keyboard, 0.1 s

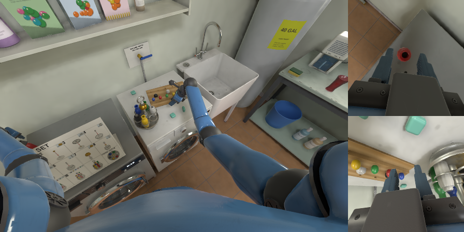R -13 692 592, -47 87 17, -35 0 -94, 33. L -871 670 288, -46 87 19, 40 0 92, 49. Base. Camera 813, 0 83 56, 100 0 0

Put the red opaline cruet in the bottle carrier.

L> a1 f8
